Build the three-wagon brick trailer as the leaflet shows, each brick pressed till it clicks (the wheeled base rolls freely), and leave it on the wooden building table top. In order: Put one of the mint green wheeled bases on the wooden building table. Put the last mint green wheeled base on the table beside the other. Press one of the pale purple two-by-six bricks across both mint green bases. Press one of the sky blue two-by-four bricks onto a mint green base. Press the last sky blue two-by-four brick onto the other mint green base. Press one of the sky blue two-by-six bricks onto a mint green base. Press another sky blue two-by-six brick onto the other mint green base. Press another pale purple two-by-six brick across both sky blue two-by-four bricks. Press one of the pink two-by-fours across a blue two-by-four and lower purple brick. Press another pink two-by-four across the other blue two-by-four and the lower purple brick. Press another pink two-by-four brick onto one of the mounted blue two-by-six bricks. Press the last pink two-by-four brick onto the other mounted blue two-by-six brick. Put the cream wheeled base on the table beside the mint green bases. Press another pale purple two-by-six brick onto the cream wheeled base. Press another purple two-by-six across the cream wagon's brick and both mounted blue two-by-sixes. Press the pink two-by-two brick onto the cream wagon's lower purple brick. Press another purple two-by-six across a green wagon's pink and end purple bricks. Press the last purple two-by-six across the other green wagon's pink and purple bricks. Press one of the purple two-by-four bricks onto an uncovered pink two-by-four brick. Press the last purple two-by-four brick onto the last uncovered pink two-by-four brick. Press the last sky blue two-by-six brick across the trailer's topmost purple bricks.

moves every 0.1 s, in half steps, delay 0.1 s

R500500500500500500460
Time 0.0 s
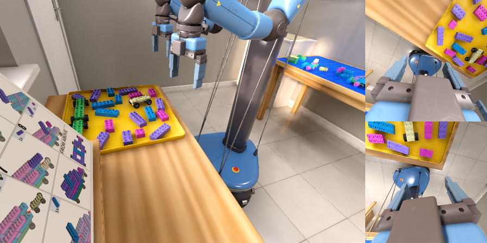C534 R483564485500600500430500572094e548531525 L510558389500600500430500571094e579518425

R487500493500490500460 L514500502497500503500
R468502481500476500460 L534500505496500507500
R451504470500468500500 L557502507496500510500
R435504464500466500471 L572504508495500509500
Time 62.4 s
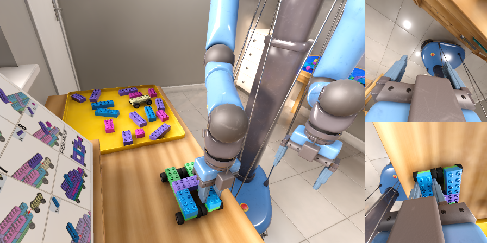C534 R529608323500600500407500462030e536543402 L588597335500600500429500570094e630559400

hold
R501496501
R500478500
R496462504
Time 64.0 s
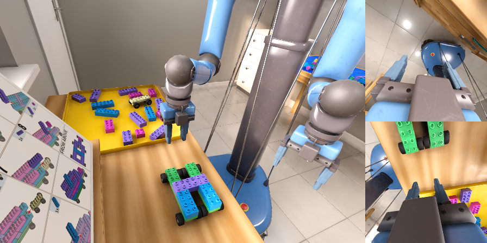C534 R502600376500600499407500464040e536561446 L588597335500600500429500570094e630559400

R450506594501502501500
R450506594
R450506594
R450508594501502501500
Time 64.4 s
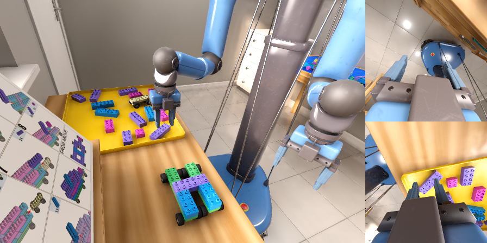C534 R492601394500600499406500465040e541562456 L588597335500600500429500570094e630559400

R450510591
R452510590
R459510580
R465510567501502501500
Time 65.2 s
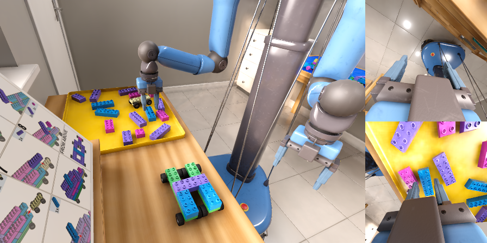C534 R476606424500600499406500467040e546561460 L588597335500600500429500570094e630559400

hold
R500500500
hold
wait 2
R501512493500496500500
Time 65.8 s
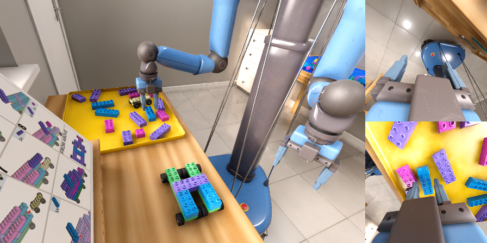C534 R476606424500600500406500466040e546561460 L588597335500600500429500570094e630559400

R501524487500494500500
R501520490
R500510497
R501508501
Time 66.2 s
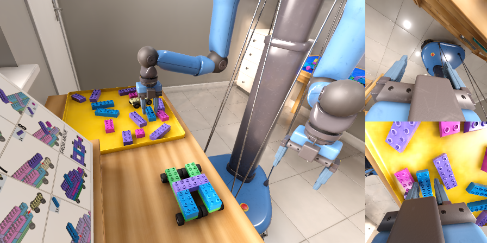C534 R476610422500600500407500464040e546561460 L588597335500600500429500570094e630559400

R501510501
R497506500
R496502499
R490500496
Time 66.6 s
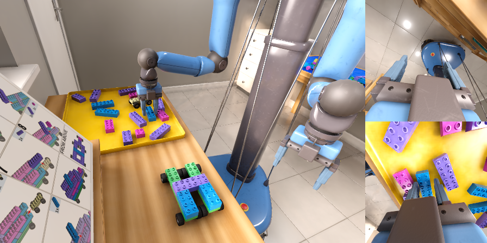C534 R476611422500600500407500464040e546561460 L588597335500600500429500570094e630559400

R489500494
R491500497
R497498500
R506496503
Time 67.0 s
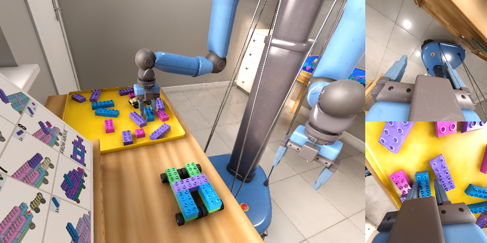C534 R474611422500600500407500464040e544561459 L588597335500600500429500570094e630559400

R513498504
R510508504
R504518501
R500520500
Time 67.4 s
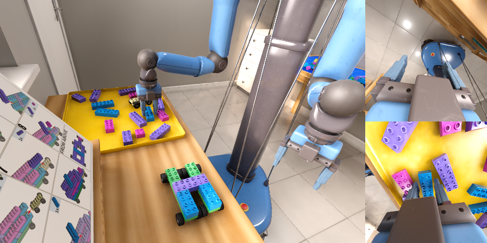C534 R476614422500600500407500464040e546561460 L588597335500600500429500570094e630559400

R500516500
R500510500
hold
hold
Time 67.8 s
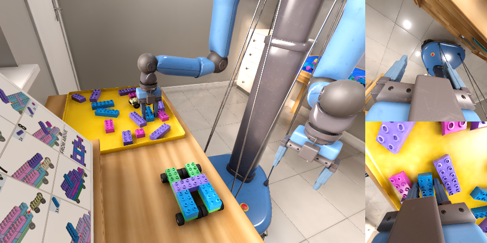C534 R476615422500600500407500464040e546561460 L588597335500600500429500570094e630559400

R500498500500500500460
hold
hold
hold
hold
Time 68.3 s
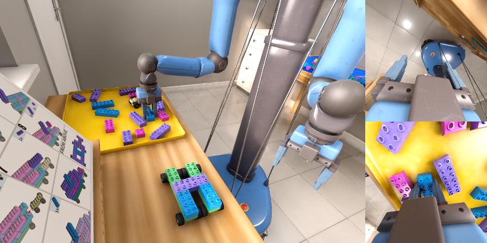C534 R476615422500600500407500464031e546561460 L588597335500600500429500570094e630559400

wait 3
R500482500
R500466500
R500460500
R503462494
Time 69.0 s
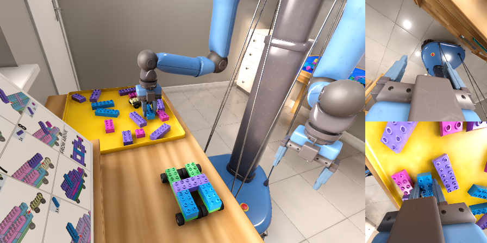C534 R476609422500600500407499464031e546561460 L588597335500600500429500570094e630559400

R511466469
R522474440
R529480419
R531484408499498499500
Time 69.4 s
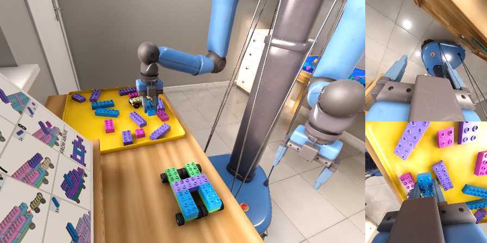C534 R480603410499600500407499464031e542562458 L588597335500600500429500570094e630559400

R534486405
R534488405
R534490405
R536492403
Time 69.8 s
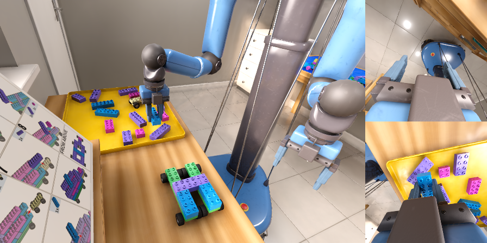C534 R488601389500600500407500463031e536561450 L588597335500600500429500570094e630559400

R536494403
R533494403500498500500
R533494403
R534496402
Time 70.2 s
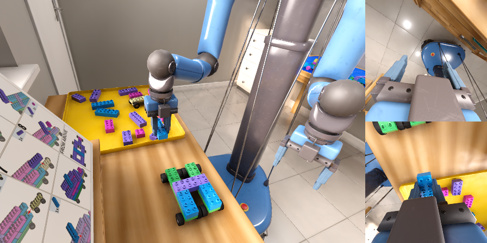C534 R495599368499600501407500463031e531559437 L588597335500600500429500570094e630559400

R534498405
R533498409
R527500420499498499500
R523504433
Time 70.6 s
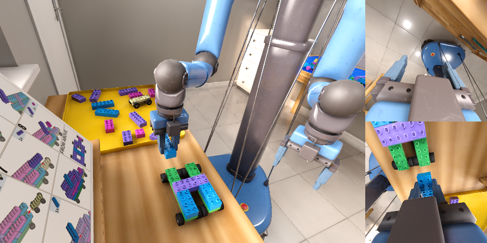C534 R502599350499600501407500462031e529554422 L588597335500600500429500570094e630559400

R519508449
R514508463
R505504480
hold
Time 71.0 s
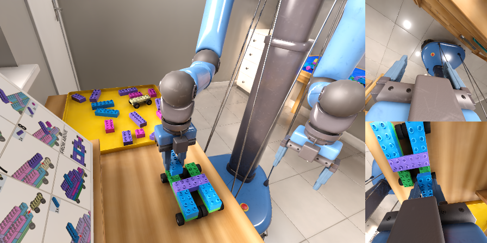C534 R505601339500600501408500462031e528550415 L588597335500600500429500570094e630559400

R500500500
hold
hold
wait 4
R500514500
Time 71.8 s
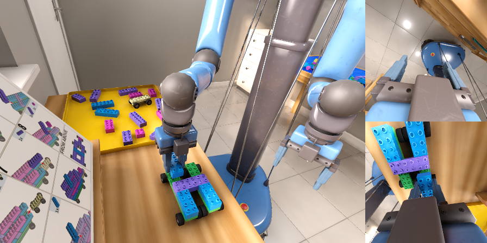C534 R505601339500600500408500462031e528550415 L588597335500600500429500570094e630559400

R501526499
R503524497
R503518494
R501512496
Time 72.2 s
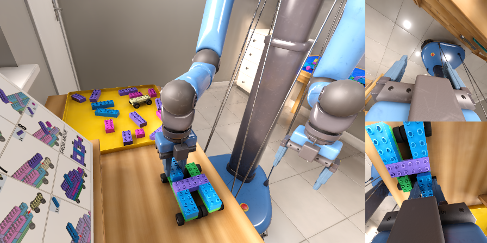C534 R506606339500600500408500462031e529550415 L588597335500600500429500570094e630559400

R500510500
R499508501
R499506501
R500510503
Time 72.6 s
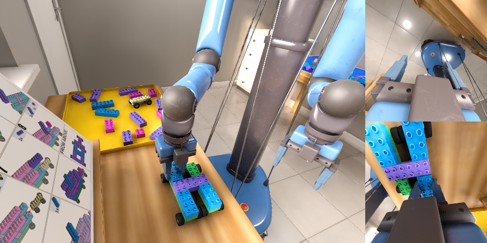C534 R506608338500600500408500462031e529550415 L588597335500600500429500570094e630559400

R500518506503502500500
R502526510
R503534511
hold
